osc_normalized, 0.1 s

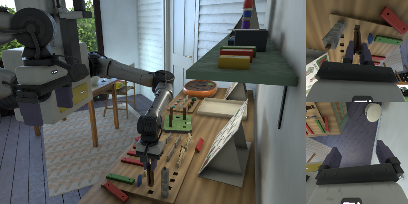R 312 -414 501, 0 0 -100, 0 -100 0, 94. L 427 -59 140, 0 0 -100, -100 10 0, 19. Base. Camera 664 -821 690, -26 91 -34, 96 27 -2

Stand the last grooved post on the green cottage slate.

[0.000, 0.000, 0.000, 0.000, 0.000, 0.000, -1.00, 0.006, 0.123, 0.020, 0.000, -0.001, 0.012, 1.00, 0.000, 0.000, 0.000]
